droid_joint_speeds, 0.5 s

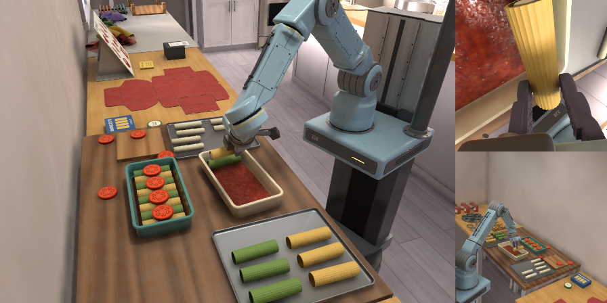R joints -5 44 4 94 -53 79 18, 564 -20 80, -25 -47 -84, -17 -84 52, 28. Torso joints 555. Camera 1093 632 616, -51 -67 -54, -79 61 0

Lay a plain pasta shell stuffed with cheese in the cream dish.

[0.05, 0.14, 0.05, 0.06, -0.01, -0.21, 0.18, 0.62, -0.001]
